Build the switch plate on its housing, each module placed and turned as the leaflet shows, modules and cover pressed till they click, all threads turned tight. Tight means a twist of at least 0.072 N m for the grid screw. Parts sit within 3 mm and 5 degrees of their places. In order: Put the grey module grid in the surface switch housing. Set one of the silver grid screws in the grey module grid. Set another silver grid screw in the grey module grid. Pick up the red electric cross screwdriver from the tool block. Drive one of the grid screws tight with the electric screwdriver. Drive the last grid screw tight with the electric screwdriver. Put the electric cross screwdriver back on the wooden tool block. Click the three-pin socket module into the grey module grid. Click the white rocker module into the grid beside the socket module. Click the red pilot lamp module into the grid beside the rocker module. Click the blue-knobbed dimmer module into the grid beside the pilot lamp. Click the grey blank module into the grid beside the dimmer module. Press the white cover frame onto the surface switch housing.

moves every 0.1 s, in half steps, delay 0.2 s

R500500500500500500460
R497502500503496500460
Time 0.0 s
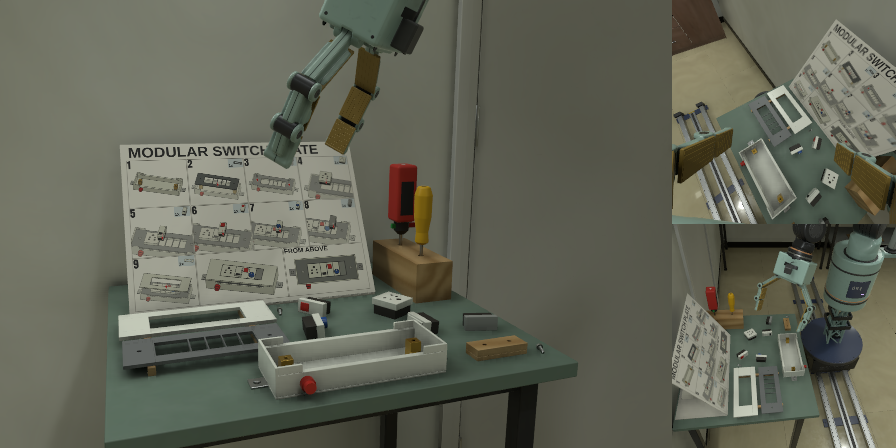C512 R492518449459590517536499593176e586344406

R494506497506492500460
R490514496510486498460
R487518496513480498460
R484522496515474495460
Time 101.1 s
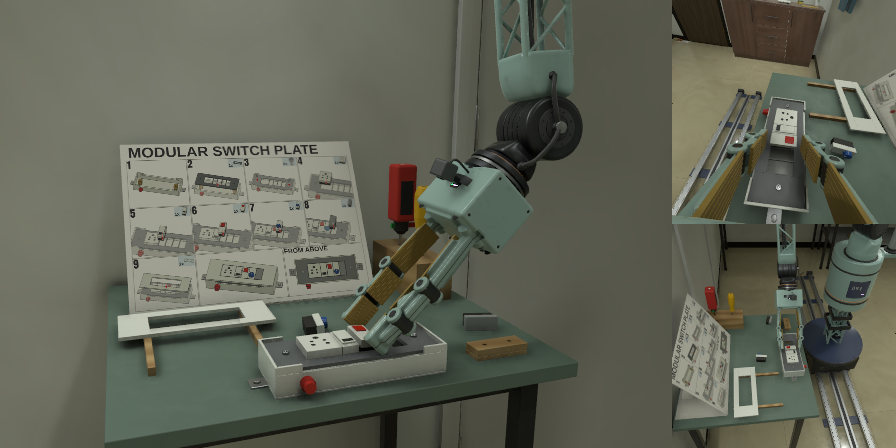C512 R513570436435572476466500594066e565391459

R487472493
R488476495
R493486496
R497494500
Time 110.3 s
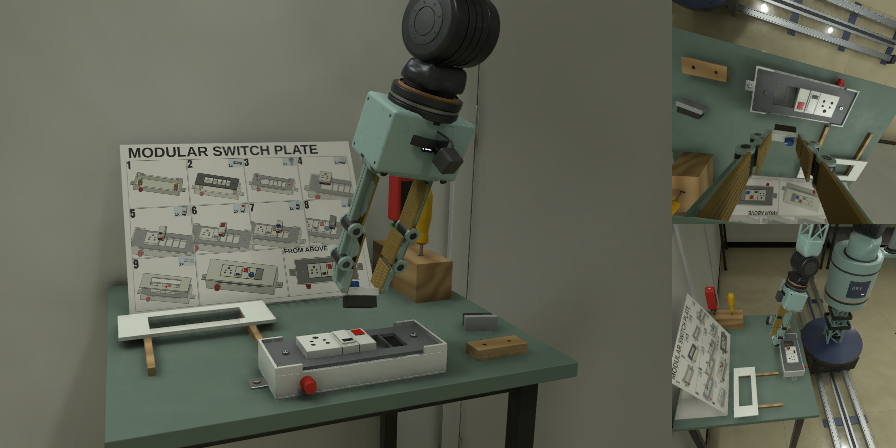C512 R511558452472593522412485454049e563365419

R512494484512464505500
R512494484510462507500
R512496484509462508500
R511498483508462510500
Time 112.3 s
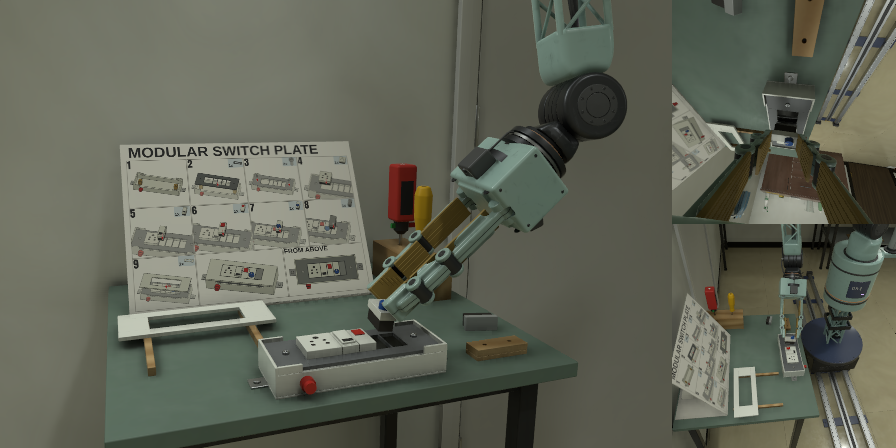C512 R520560438429568483528505404049e572386461

R499504501
hold
hold
R497506500
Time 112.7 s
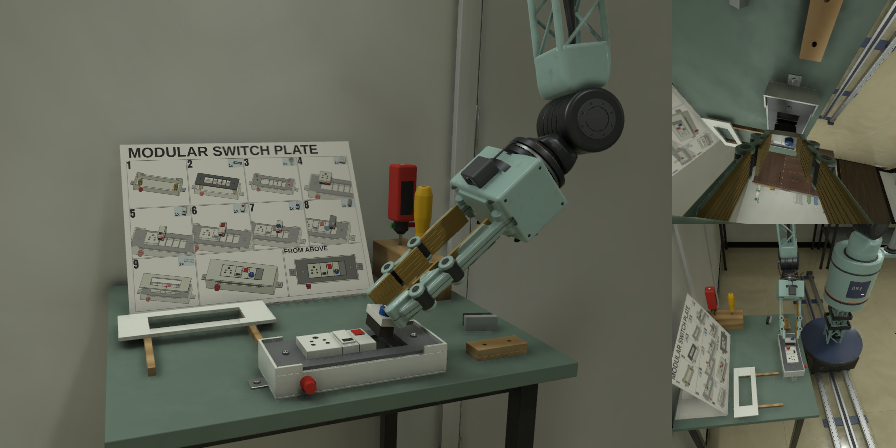C512 R520562438427565479533507406049e573389465

R496514499
R496518499
R500516500
R504510498
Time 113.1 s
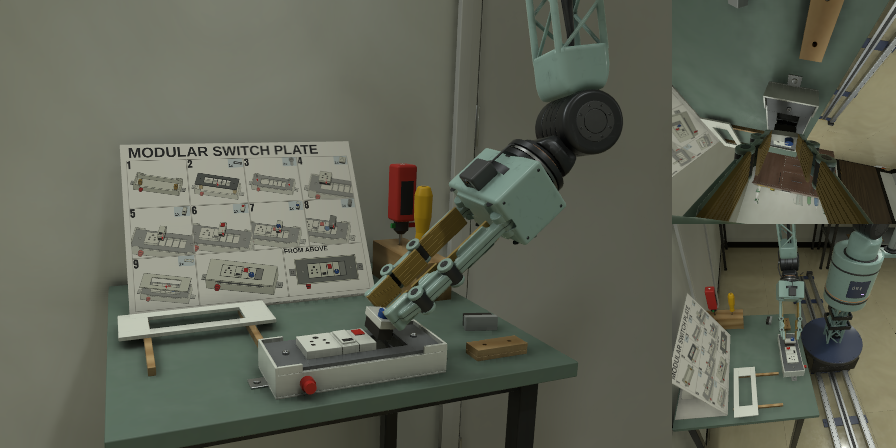C512 R520563438428566479533507406049e572391465

R506504497500500497500
R497502497501500484500
R490504499499500472500
R489506500499500472500
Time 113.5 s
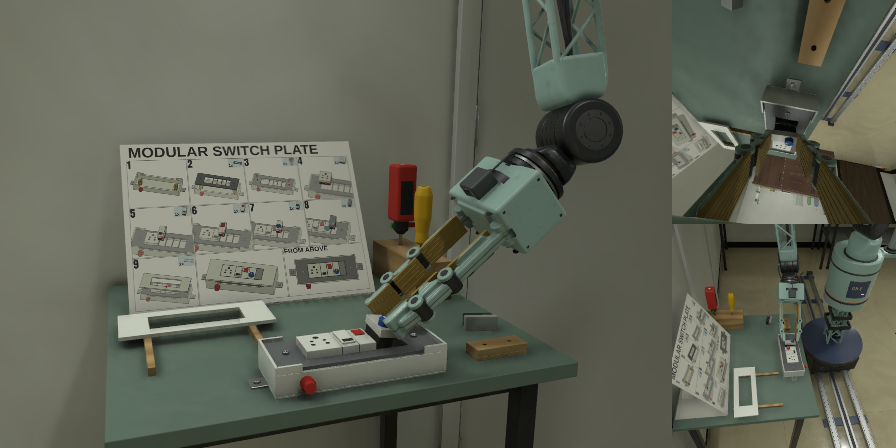C512 R520566438427566479533507406049e571393466

R493508502501502482500
hold
hold
hold
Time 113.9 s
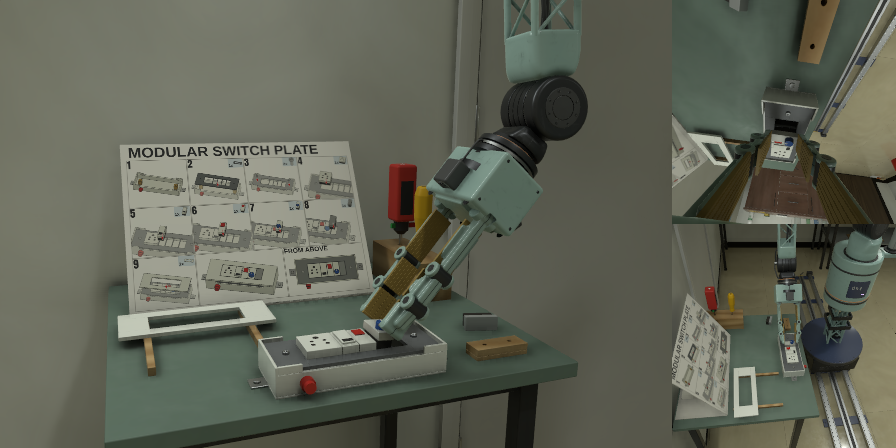C512 R518567438440577477534499406049e570384456

R499510499500500497500
R499516499503500494500
R499520499
R499520499
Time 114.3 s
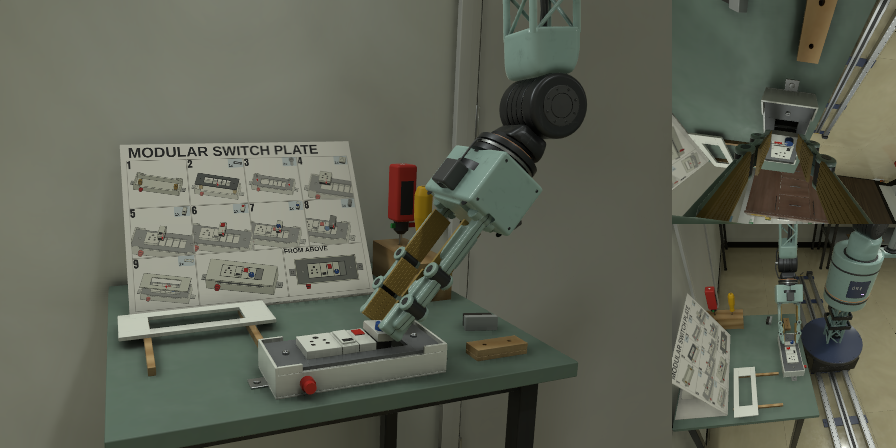C512 R518567438440577478534500406049e569384455

hold
hold
R500504500
R500498500
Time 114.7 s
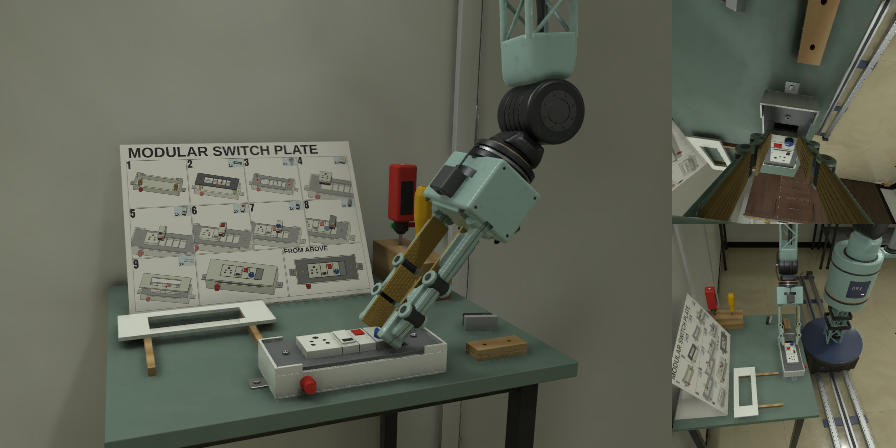C512 R518569438441578479534500406049e568385456

hold
hold
hold
R501500501499500501517
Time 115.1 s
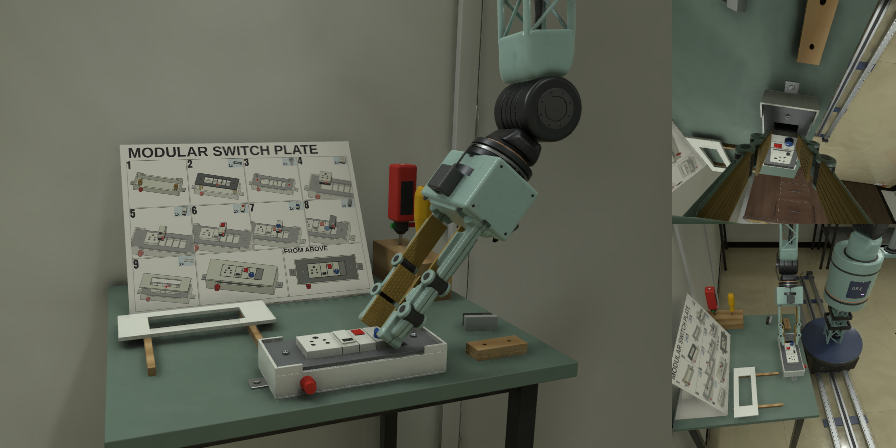C512 R518569438442579480533500406049e568384454

hold
hold
hold
hold
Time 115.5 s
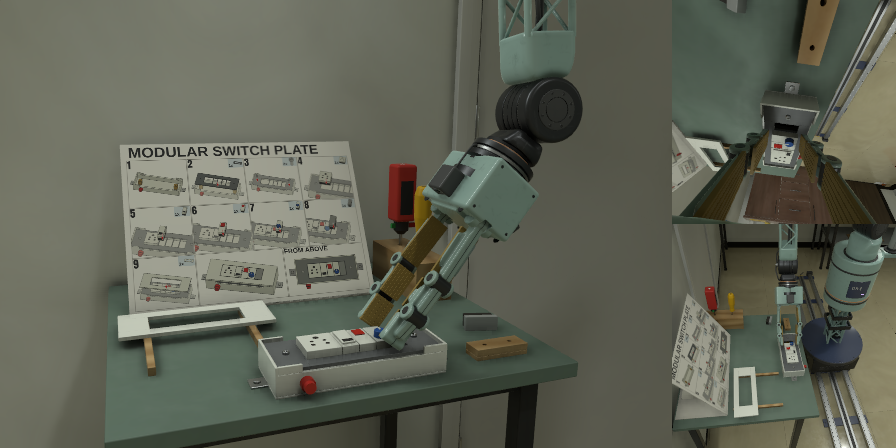C512 R518569438441578479533500406065e568385455

hold
R503492500
R504482501501502499500
R510474504501512496500
R513474507498522493500
